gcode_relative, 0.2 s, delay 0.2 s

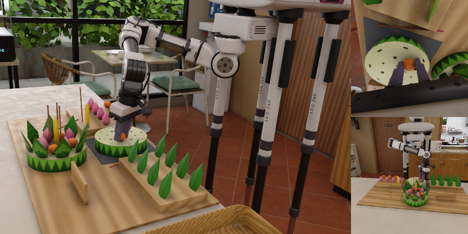R 699 79 71, 10 -18 -98, 88 48 0, 28. Base. Camera 1108 1036 517, -50 -79 -34, -85 52 6

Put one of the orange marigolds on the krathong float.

G91 G1 X0.0 Y0.0 Z0.0 A0.0 B0.0 C0.0 S43.0
